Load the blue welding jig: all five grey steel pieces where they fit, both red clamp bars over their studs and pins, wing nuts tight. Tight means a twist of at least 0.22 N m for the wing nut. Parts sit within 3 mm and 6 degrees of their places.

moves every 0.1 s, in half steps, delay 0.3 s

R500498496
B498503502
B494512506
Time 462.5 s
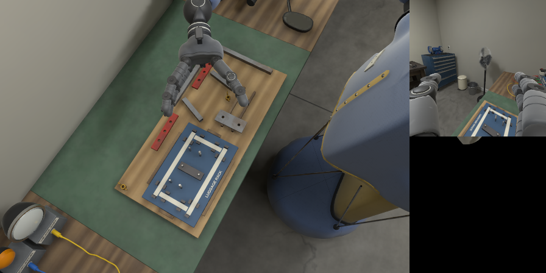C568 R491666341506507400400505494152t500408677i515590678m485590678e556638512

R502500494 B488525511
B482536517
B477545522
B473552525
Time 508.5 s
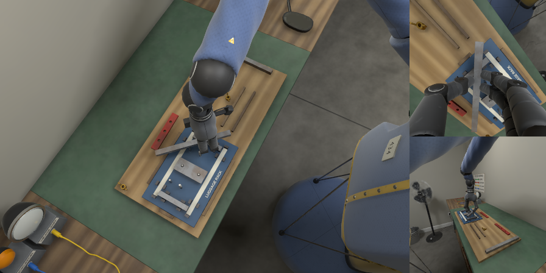C568 R489724338501600498532498405010t500482676i515514678m485515678e543593425

R521514439498430502500e476500461
R514528463498458500500e477512477
R507534484498482500500
R502522498
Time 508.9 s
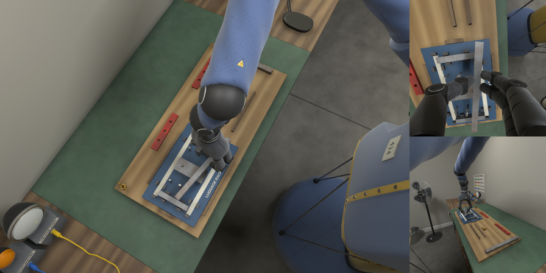C568 R494725324502600497579497439010t500482676i515514678m485515678e539589414

hold
hold
hold
R500498496
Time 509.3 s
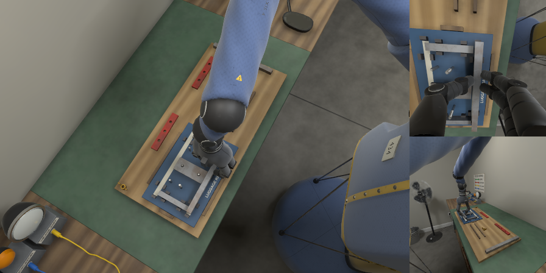C568 R495731321502600497587496450010t500482676i515514678m485515678e534592410

R500502494
R500504492498502502500
R500506492
R500506496
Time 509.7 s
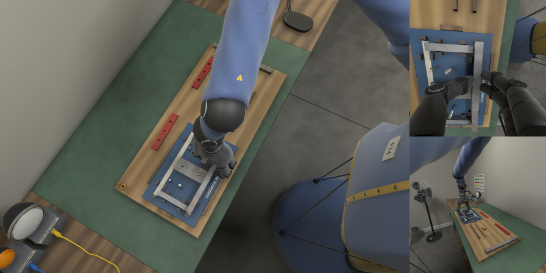C568 R495731321502600497587496450010t500482676i515514678m485515678e534592410

R500508498
R500506498
R498506500
R496506502
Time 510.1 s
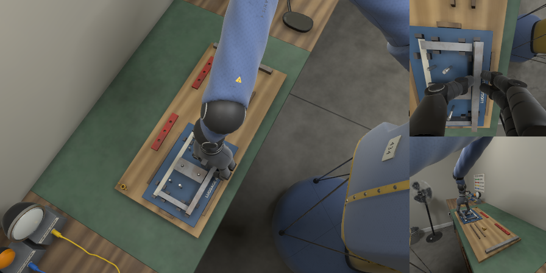C568 R495733320501600496586497449010t500482676i515514678m485515678e533593411

R498508500
R500508498
R502508498
R500506498
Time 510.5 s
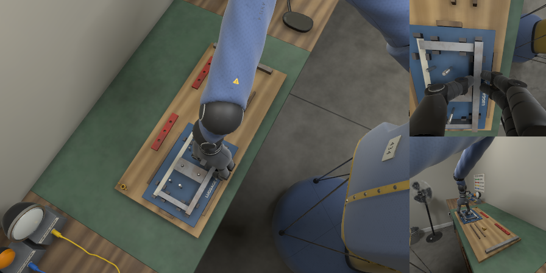C568 R494735320502600496586497449010t500482676i515514678m485515678e533595411

R500504498
hold
R500498498
hold
hold
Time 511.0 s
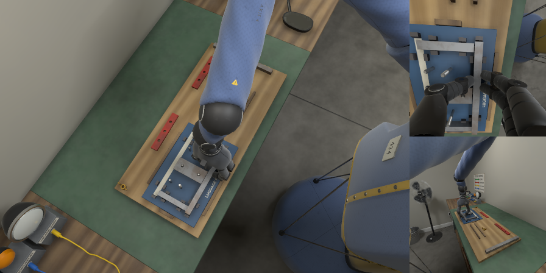C568 R494736321501600496586497449010t500482676i515514678m485514678e532596411

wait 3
R502498496t500513495i500490497m500490497
Rt500501500i500499500m500499500
Rt500499500i500501500m500501500
Rt500498500i500503500m500503500
Rt500497499i500504499m500504499
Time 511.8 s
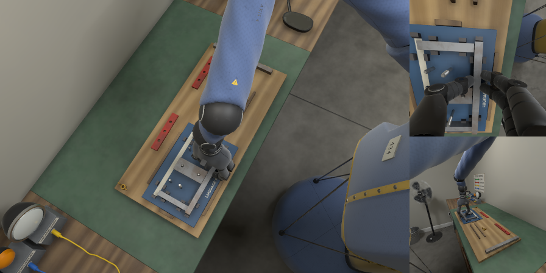C568 R494736321501600496586497449010t500482676i515514678m485515678e532596411

hold
Ri500502500m500502500
Rt500501500i500503500m500502500
R500490498t500501500
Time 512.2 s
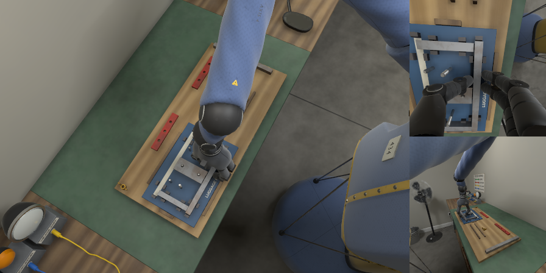C568 R494736320501600496586497449017t500478676i515518678m485518678e532596411

R500472498m500501500
R505456512502494502500t500496500i500504500m500504500
R514450543506480506500
R520458577507466510500e562454545
R525476605511456513500e569462560
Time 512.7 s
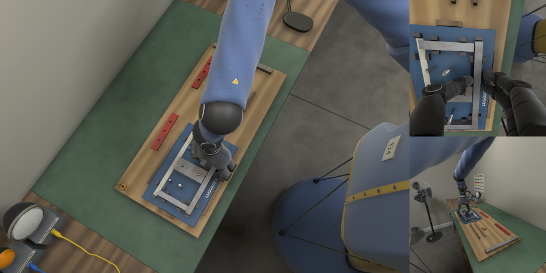C568 R494735320501600496586497449020t500478676i515521678m485520678e533595411

R530492622513450515500e575474570
R532498626515446515500e577482572
R530498628519446513500e579486572
R530498628521446513500e581494572
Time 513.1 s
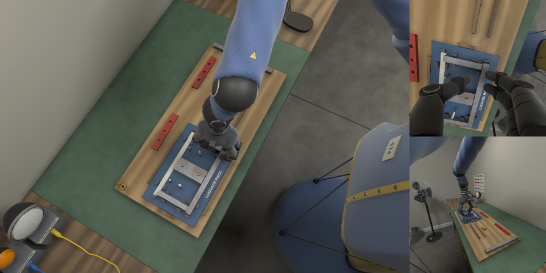C568 R497726332496600499594503465027t500474676i515524678m485524678e545586420

R532498626523448511500e584500574
R532498624524448509500e586506576
R532498626526448509500e592514579
R530498628528450509500e598522581
